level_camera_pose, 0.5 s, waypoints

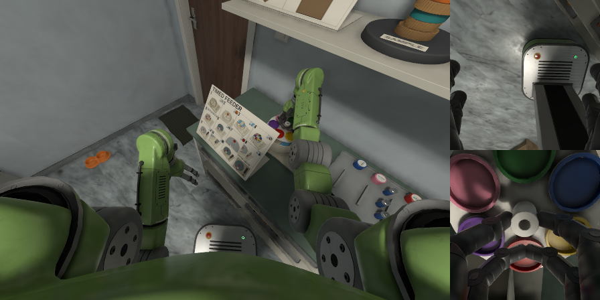R 315 593 519, -1 100 -1, 68 0 -73, 19, tips 19 -18 146, 18 18 146, -18 5 142, -18 -4 142. L -195 602 234, 0 100 0, 100 0 -6, 126, tips 18 74 147, 18 -74 147, -18 -74 147, -18 74 147. Base. Camera 731, 0 85 53, 100 0 0
R579648380499600499568500427019t500500500i500500500m500500500r500500500 L451650309500600500600500494126t500500500i500500500m500500500r500500500 B500500500

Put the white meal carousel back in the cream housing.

R579652380499600499568500427005t500532483i501454470m500471480r500529479 L451650308500600500600500494126
